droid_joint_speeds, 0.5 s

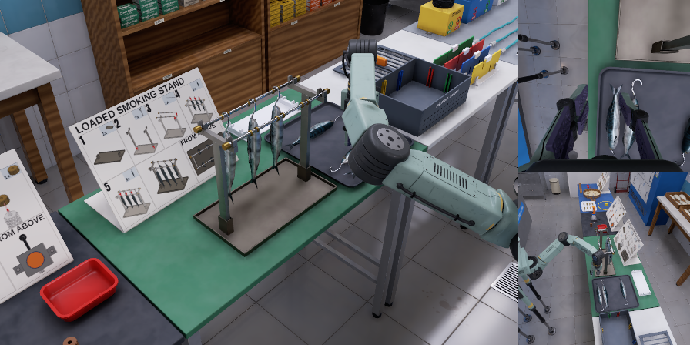R joints -24 114 85 90 63 102 35, 681 -197 140, -8 10 -99, 97 -22 -10, 46. Torso joints 619. Base. Camera 315 933 947, 41 -68 -61, -87 -50 -2

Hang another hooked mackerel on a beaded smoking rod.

[0.87, -0.25, 0.28, -1.08, 0.10, 0.12, 0.30, 0.62, 0.000, 0.000, 0.000, 0.000]
